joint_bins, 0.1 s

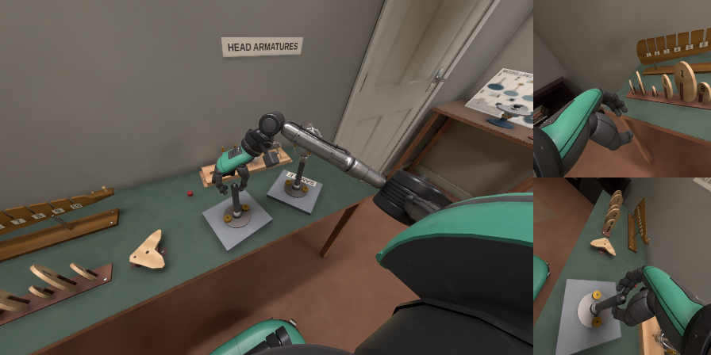R joints 50 48 -41 107 82 -74 -30, 476 -129 157, 0 0 -100, 31 95 0, 30, tips 15 24 124, 24 69 126, 6 69 125, -10 41 65, -21 40 59. L joints 95 138 -119 123 -161 17 -95, 280 577 102, 40 -3 -92, -67 -69 -27, 35, tips 15 -22 124, 24 -72 125, 6 -72 126, -10 -40 66, -22 -39 60. Torso joints 249. Base. Head -27 38. Camera 128 -39 546, 62 -36 -70, -45 -89 5

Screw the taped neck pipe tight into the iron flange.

127 129 129 130 128 128 129 80 128 128 128 128 128 128 128 128 128 128 128 128 128 128 128 128 128 128 128 128 128 128 92 128 128 128 128 128 128 128 128 128 128 128 128 128 128 128 128 128 128 128 128 128
